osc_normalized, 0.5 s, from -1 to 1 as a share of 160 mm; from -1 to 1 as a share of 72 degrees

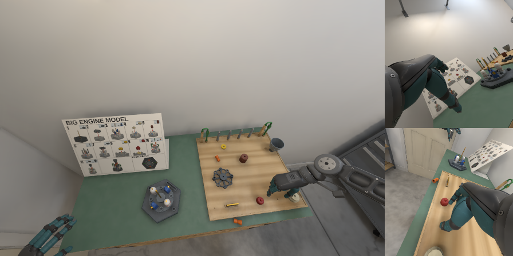R 347 -389 66, -20 5 -98, 20 98 1, 38, tips 15 10 124, 15 83 126, 6 44 74, -10 40 66. L 299 376 150, 64 -42 -64, -55 34 -76, 96, tips 15 12 123, 21 -106 124, 4 -106 125, -13 -107 122. Base. Camera 235 -9 722, 62 -8 -78, -12 -99 0

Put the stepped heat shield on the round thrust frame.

[-0.030, -0.517, -0.078, 0.014, 0.061, -0.098, 0.21, 0.000, 0.000, 0.000, 0.000, 0.000, 0.000, 0.000, 0.000, 0.000, 0.000, 0.000, 0.000, 0.000, 0.000, 0.000, 0.000, 0.000, 0.000, -1.00, 0.000, 0.000, 0.000, 0.000, 0.000, 0.000, 0.000, 0.000, 0.000, 0.000, 0.000, 0.000, 0.000, 0.000, 0.000]
